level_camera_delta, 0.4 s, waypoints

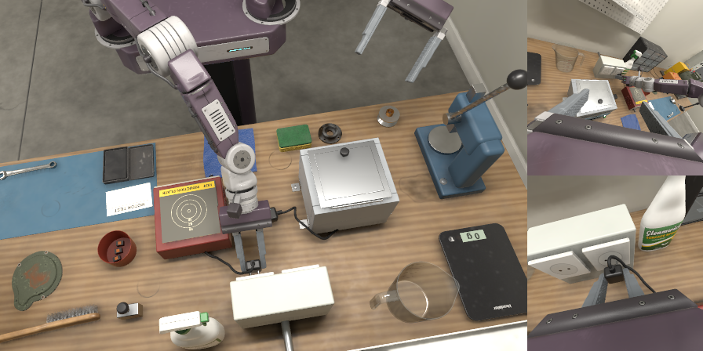R -70 921 238, 9 72 -69, -99 -1 -15, 35. L 218 632 570, -49 56 -67, -87 -35 35, 110. Camera 1016, -4 89 45, 100 5 0

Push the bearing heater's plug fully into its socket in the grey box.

R501499499499500499465 L500501498
